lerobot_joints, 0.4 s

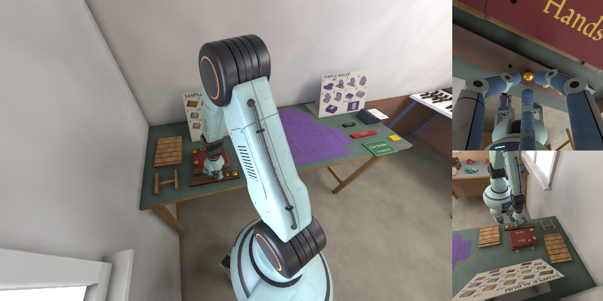R joints 13 29 126 4 19 109, 369 -89 49, 0 0 -100, -58 -81 0, 21, tips 0 -19 146, 16 9 146, -16 9 147. Torso joints 302. Base. Head -43 50. Camera 27 157 731, 47 -45 -76, -69 -73 0
{"j1.pos": 12.9, "j2.pos": 29.2, "j3.pos": 125.8, "j4.pos": 4.0, "j5.pos": 19.2, "j6.pos": 108.9, "grip.pos": 15, "thumb_x.pos": 0.0, "thumb_y.pos": -18.8, "thumb_z.pos": 146.2, "index_x.pos": 15.9, "index_y.pos": 9.4, "index_z.pos": 146.4, "middle_x.pos": -16.3, "middle_y.pos": 9.5, "middle_z.pos": 146.6, "t1.pos": 302.0, "forward.pos": 0.0, "left.pos": 0.0, "turn_left.pos": 0.0, "pan.pos": -43.4, "tilt.pos": 49.6}

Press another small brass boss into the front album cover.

{"j1.pos": 13.0, "j2.pos": 30.5, "j3.pos": 125.8, "j4.pos": 4.3, "j5.pos": 18.0, "j6.pos": 108.5, "grip.pos": 15, "thumb_x.pos": 0.0, "thumb_y.pos": -18.9, "thumb_z.pos": 146.2, "index_x.pos": 15.7, "index_y.pos": 9.7, "index_z.pos": 146.2, "middle_x.pos": -16.3, "middle_y.pos": 9.7, "middle_z.pos": 145.9, "t1.pos": 302.0, "forward.pos": 0.0, "left.pos": 0.0, "turn_left.pos": 0.0, "pan.pos": -43.3, "tilt.pos": 49.5}
